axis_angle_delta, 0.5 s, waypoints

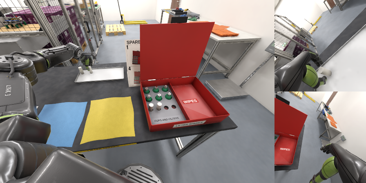R 454 -364 434, 0 0 -100, 100 0 0, 96, tips 15 -12 123, 21 106 124, 4 106 125, -13 107 122, -28 104 102. L 605 611 61, 4 17 -99, -92 -39 -10, 42, tips 15 -19 124, 24 -76 125, 7 -75 125, -10 -41 66, -22 -39 60. Base. Head 20 46. Camera 98 29 485, 65 24 -72, 34 -94 0

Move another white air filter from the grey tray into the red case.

right position: 0.0 0.0 0.0; rotation: 0.99 0.04 -0.12 0.1
left position: 0.0 0.0 -0.4; rotation: 0.01 -0.98 0.21 0.1; gripper: 3.6; thumb: 0.0 -0.4 0.0; index: 0.0 0.4 0.0; middle: 0.0 0.5 0.0; ring: 0.0 0.0 0.0; little: 0.0 0.0 0.0
base: 0.0 0.0 0.0
head: -0.1 0.0
